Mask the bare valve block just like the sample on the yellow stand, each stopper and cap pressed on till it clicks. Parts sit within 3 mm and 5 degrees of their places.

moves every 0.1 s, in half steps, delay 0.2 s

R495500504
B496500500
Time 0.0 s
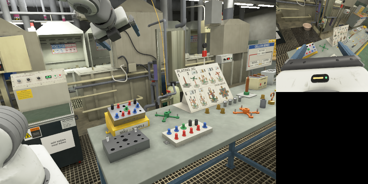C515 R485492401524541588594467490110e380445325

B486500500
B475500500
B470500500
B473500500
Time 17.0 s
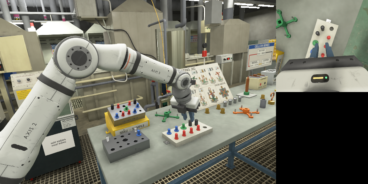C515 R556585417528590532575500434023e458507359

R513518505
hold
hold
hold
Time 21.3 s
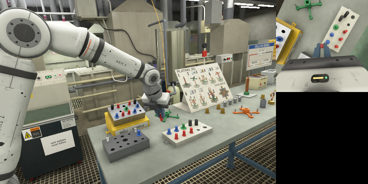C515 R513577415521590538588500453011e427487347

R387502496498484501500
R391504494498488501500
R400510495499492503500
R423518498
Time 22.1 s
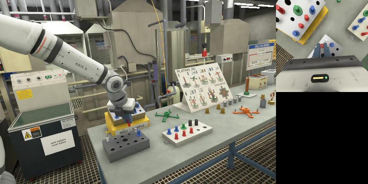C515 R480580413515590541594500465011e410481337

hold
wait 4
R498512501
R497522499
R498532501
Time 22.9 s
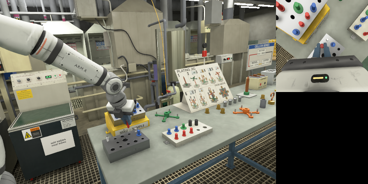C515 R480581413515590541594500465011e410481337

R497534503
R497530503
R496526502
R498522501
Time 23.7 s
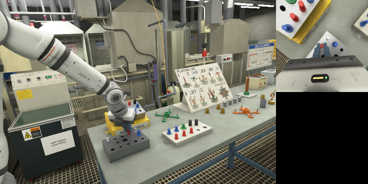C515 R480590412515590541594501465011e414482341

hold
hold
R499514503
R500524504
R501530506
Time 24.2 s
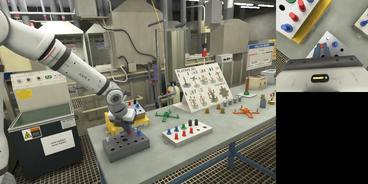C515 R480591412515590541594500465011e414483341

R499530507
R499532507
R501528506496502502500
R500514504
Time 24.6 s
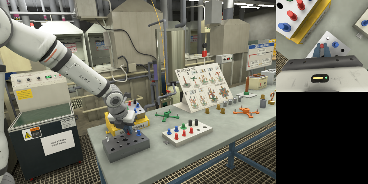C515 R480592412515590542594500465011e415483342

R498500501
R497496499
hold
hold
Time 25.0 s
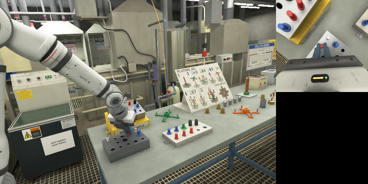C515 R480592412515590541594501465011e414483342

R497496499498500501510
R497496499498500501509
hold
hold
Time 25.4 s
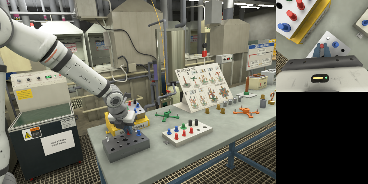C515 R480592412515590542594501465014e414483341

R498500505
R498492505
R502480504
R515466504
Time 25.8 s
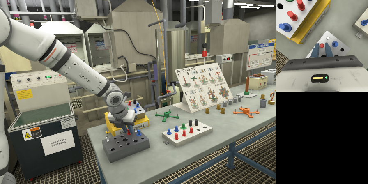C515 R480591412515590541594501465020e414483341

R536462508497504499500
R566472513498508501500
R590488516498512501503
R603502517498516501500
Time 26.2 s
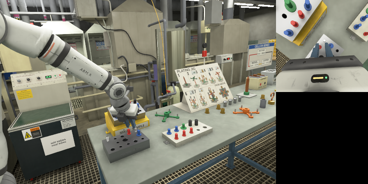C515 R487584413516590540593500463020e415483341

R603504517497520499500
R603506517497520499500
R605506516498520501500
R605508516498520501500
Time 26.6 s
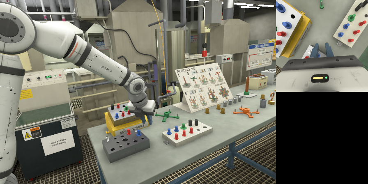C515 R508584416520591537588500452023e427487348

R600506516498518501500
R592510517497514499500
R581516516499510498500
R557522511
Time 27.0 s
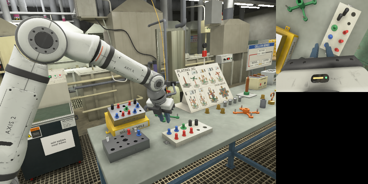C515 R526585418523591534582501443023e437492353

R534524507
R513518505
hold
hold
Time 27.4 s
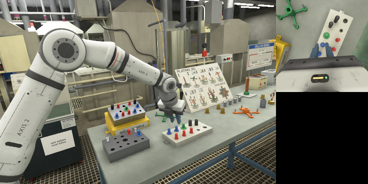C515 R537589420524591533580500440023e446498358

R496502502
hold
hold
R496512502
R496524502
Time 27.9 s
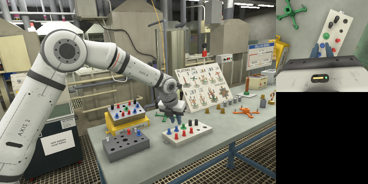C515 R537589420525591534580500440023e446498358

R498538501
R499542503
R499536503
R497524503
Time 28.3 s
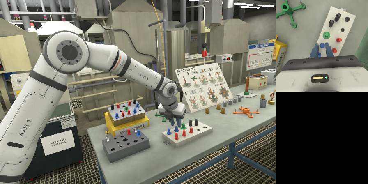C515 R537594420525591533580500440023e447499358

R496514502
hold
hold
R498502501498502501477
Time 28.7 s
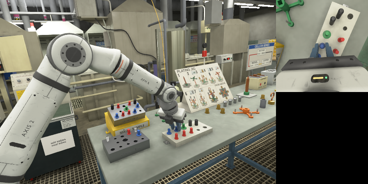C515 R537598420525591534580500440023e449500359

hold
R499502503
R499502503500500500500
hold
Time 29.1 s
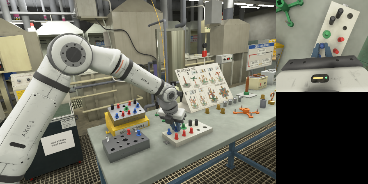C515 R537598420525591533580500440012e449501359

hold
R496500502
R497490503
R499474503
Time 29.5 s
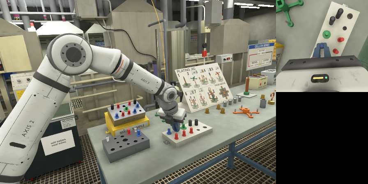C515 R537598420525591533580500440011e449500359

R499448503
R493428499
R471420488
R445430478498498501500
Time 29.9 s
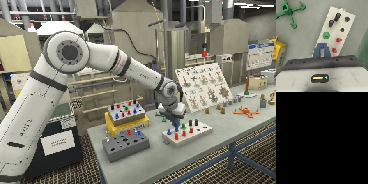C515 R537588420525591533580500440011e446498357

R420454465500494500500
R403478457500490500500
R395496453498490501500
R393498454498490501500
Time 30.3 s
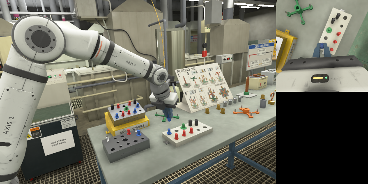C515 R523578413524591535582500443011e432489349

R393502454498488501500
R394502452498488501500
R399506456499492503500
R410512462499494503500
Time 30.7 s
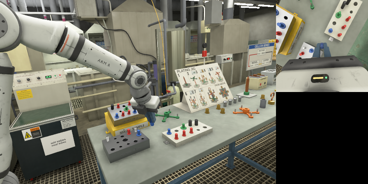C515 R505577404522591536586500448011e420484341

R435522475
R461526486
R483522496
hold
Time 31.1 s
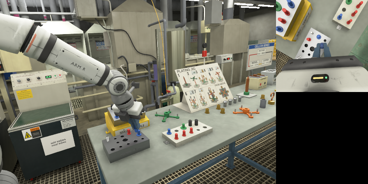C515 R489580397520591537588501452011e407481332

hold
hold
hold
R497504503
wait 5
R498502505
hold
hold
hold
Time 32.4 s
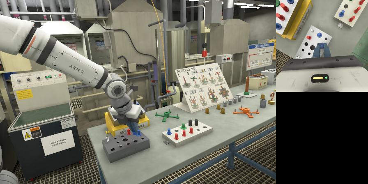C515 R488581397520591537588501452011e407481332

R497512503
R497522503
R497530503
R497532503
R497530503
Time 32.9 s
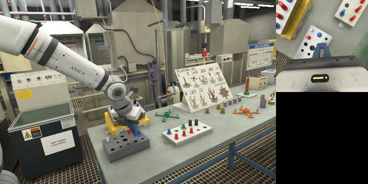C515 R488584397520591537588501452011e409481333

R497526503
R497522503
R496520502
hold
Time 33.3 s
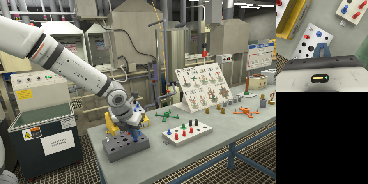C515 R488589397520591537588501452011e411481335

R497506503
hold
hold
R500512504
R500524504
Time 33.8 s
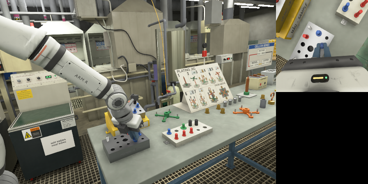C515 R488591397520591537588501452011e412482336

R501532506
R499530509
R499532509
hold
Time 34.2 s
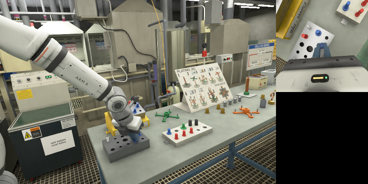C515 R488592397520590538588501452011e413482337

R499514507
R497500503494500502500
R497496503
hold
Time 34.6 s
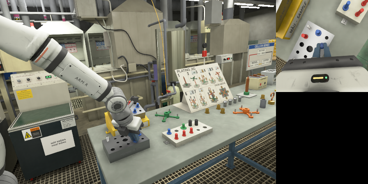C515 R488593397520591537588500452011e413482336

hold
R497496503498500501510
R497496503498500501509
hold
hold
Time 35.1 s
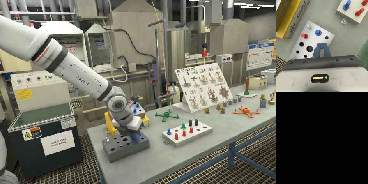C515 R488592397520591537588500452015e413482336

R497500503
R497490503
R502476504
R521464513500502500500
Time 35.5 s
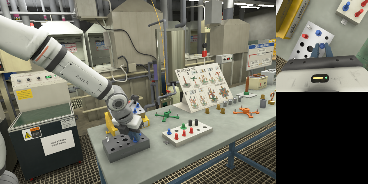C515 R488591397520591537588500452020e412482336

R546462526
R574474540498506501500
R592492548498508501500
R601504553500510500500
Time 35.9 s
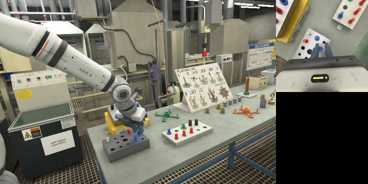C515 R496584401520591537587501450020e415482338

R603506554499510498503
R603504554499510498500
R603506554499510498500
R603506552500510500500
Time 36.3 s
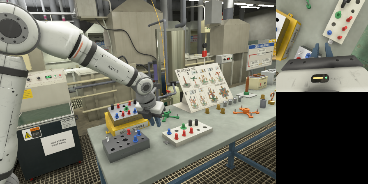C515 R514584409522591535584500446020e427486346

R601506553500508500500
R596510551500508500500
R584516544
R560522533501504497500
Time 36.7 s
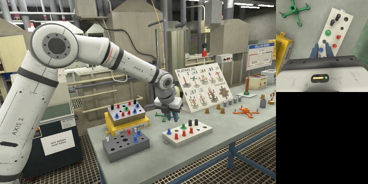C515 R537585420524591533580501440023e446498358

R537524521
R514518512
hold
R496504502
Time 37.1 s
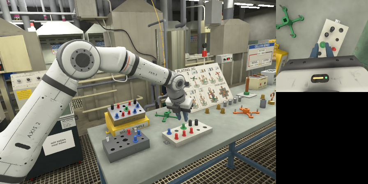C515 R547589425525591533579500439023e454505362

hold
hold
hold
R498512501
R498524501
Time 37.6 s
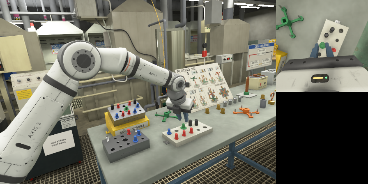C515 R547589425526591533579500439023e453505362

R498538501
R498542501
R498536501
R498524501
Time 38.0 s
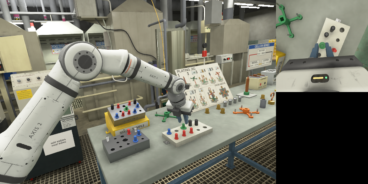C515 R547594425525591533579500439023e455506363

R499512503
hold
hold
R496502502500500500477
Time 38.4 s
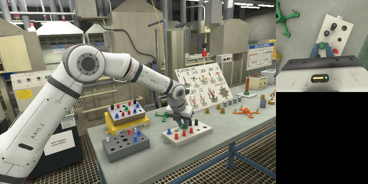C515 R547598425525591533579500439023e456507363

hold
hold
hold
R499504503498500501500
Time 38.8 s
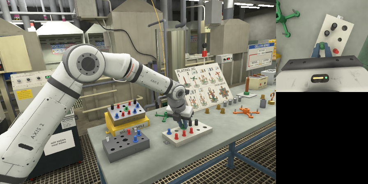C515 R547598425525591534579500439012e456507363

hold
R499502503
R496492502
R496476502
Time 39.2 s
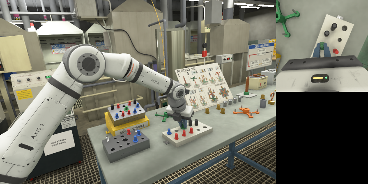C515 R547598425525591533579500439011e456507363

R498450501
R494430501
R473422494500498500500
R448428485
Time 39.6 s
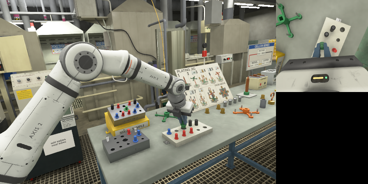C515 R547589425525591533579500439011e453504362

R420454475500494500500
R402478470498490501500
R393494468498486501500
R392498466498484501500
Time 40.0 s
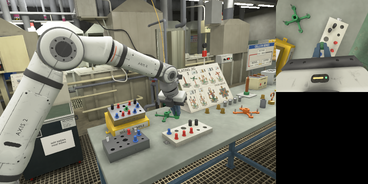C515 R536578421525591535581500441011e445497357

R392502466498482501500
R392502466498482501500
R392500466498482501500
R392500466499482503500
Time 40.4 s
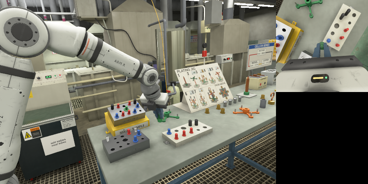C515 R512577413520591537588500452011e426486346

R390502466499484503500
R393504468498486501500
R399506472498490501500
R411512475498494501500
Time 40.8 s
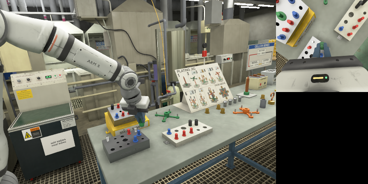C515 R493577406516591539592500461011e415482339

R436522484
R461526490498498501500
R481522497
R494512501
